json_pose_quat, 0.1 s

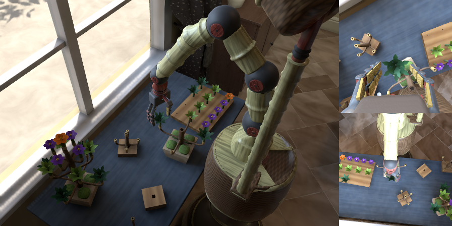R 488 35 239, -1 0 -100, -34 -94 0, 89. Base. Camera -83 839 1390, 36 -56 -75, -82 -56 3
{"arm": {"position": [0.488, 0.035, 0.239], "rotation": [0.000, -0.985, 0.170, 0.005], "gripper": 0.089}, "base": [0.000, 0.000, 0.000]}

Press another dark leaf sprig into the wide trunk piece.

{"arm": {"position": [0.489, 0.036, 0.247]}}
